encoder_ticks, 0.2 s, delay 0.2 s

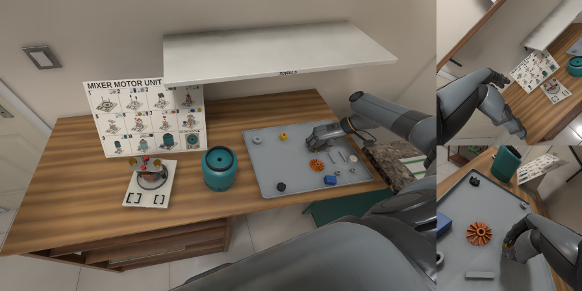R joints 16 75 -38 58 131 -64 -99, 430 -566 926, 0 0 -100, 51 86 0, 8, tips 17 35 123, 25 60 125, 6 60 124, -13 40 60. L joints 16 88 43 125 109 -104 25, 391 328 1485, 0 1 -100, -94 34 0, 96, tips 17 13 122, 29 -106 123, 6 -107 125, -18 -107 121. Torso joints 844. Base. Head -20 54. Camera 119 -25 1590, 56 -20 -80, -34 -94 0
2234,2896,1617,2702,3533,1322,925,8,17,35,123,25,60,125,6,60,124,-13,40,60,2234,3047,2532,3466,3290,868,2336,96,17,13,122,29,-106,123,6,-107,125,-18,-107,121,844,0,0,2048,1824,2657

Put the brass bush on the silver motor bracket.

2211,2962,1626,2824,3546,1362,995,0,19,48,119,24,53,123,6,54,122,-13,41,57,2233,3045,2534,3466,3289,867,2335,96,17,13,122,29,-106,123,6,-107,125,-18,-107,121,844,0,0,2048,1824,2657
